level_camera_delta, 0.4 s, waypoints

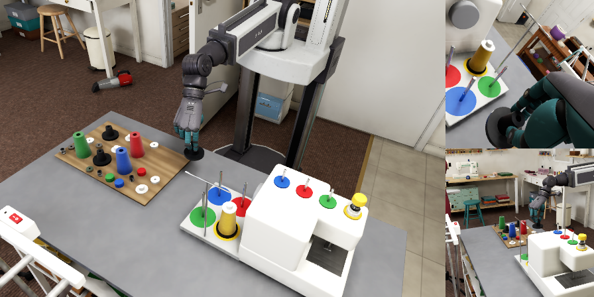R -49 613 730, 0 100 -1, -14 -1 -99, 17, tips 15 32 122, 23 65 123, 6 63 122, -8 29 64, -17 31 57. Base. Camera 798, 4 65 76, 100 -6 0

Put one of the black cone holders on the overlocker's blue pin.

R573490444500498499485t502513496i499492498m500495498r500500499l501500501 B500500500
